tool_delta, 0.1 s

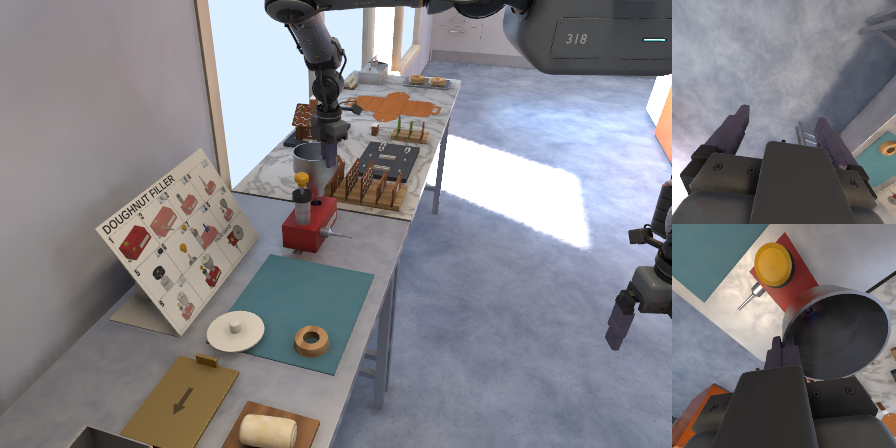R -18 597 1241, 0 100 1, -68 0 73, 5. L 475 557 543, 0 100 0, -100 0 5, 94. Base. Camera 827, 0 54 84, 100 0 0

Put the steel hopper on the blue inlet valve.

R501501513499500500495 L500500500 B500500500
